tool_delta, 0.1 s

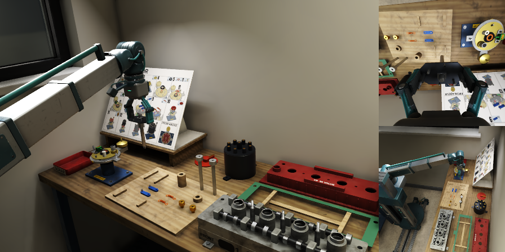R -197 343 1042, 0 100 0, -76 1 65, 87. Base. Camera 587, -3 34 94, 100 8 0

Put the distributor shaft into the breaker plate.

R521575490500500498491
